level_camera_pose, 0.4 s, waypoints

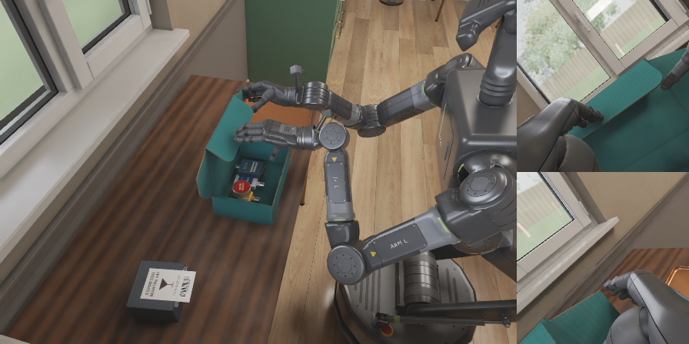R -52 670 936, -91 34 -25, -27 0 96, 96, tips 15 -12 123, 21 106 124, 4 106 126, -13 107 122, -28 101 104. L -15 675 739, -61 78 16, 75 63 -20, 96, tips 15 12 123, 20 -100 126, 4 -108 125, -13 -107 121, -28 -104 102. Base. Camera 1590, -1 73 69, 100 2 0
R487667484409534475473500596096t500500500i500500500m500500500r500500500l500500500 L496669435439578516575563480096t500500500i500500500m500500500r500500500l500500500 B500500500

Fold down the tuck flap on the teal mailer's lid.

R487668484t500500501l499503498 L497653428425562523562578491096i500494498m500502500r500500501
